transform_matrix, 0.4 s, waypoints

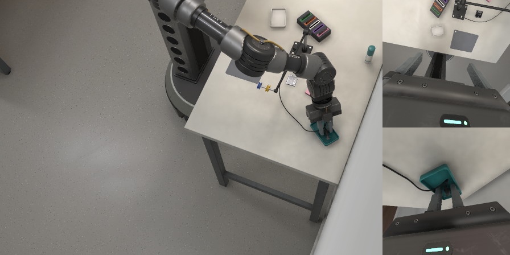R 685 -349 22, 28 -31 -91, 75 66 0, 22. L 316 -23 397, 0 0 -100, 0 -100 0, 110. Camera 805 -1070 1712, -31 29 -91, 88 44 -16
right matrix: -0.601 0.747 0.284 0.685 0.677 0.665 -0.315 -0.349 -0.424 0.003 -0.906 0.022; gripper: 0.022
left matrix: 1.000 0.001 -0.001 0.316 0.001 -1.000 0.000 -0.023 -0.001 0.000 -1.000 0.397; gripper: 0.110

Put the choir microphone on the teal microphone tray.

right matrix: -0.601 0.747 0.284 0.680 0.677 0.665 -0.314 -0.345 -0.424 0.004 -0.906 0.053
left matrix: 1.000 0.001 0.000 0.316 0.001 -1.000 0.000 -0.023 0.000 0.000 -1.000 0.397
